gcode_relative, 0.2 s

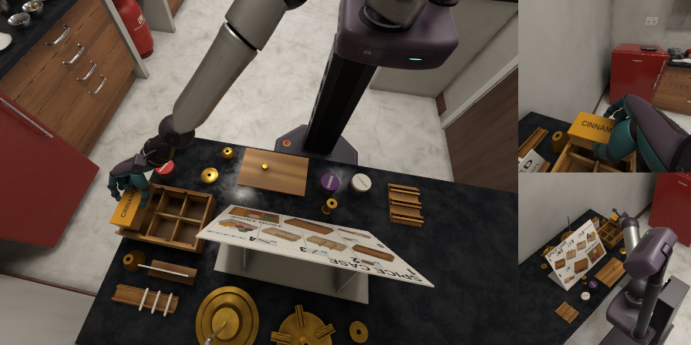R 608 -566 133, 60 -7 -80, -2 -100 7, 32, tips 14 14 124, 15 78 125, 6 45 63, -10 42 56, -22 42 51. Base. Camera 743 -203 699, -44 -8 -90, -19 98 0

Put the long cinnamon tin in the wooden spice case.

G91 G1 X0.3 Y-0.2 Z-11.4 A0.4 B-0.1 C0.0 S17.4
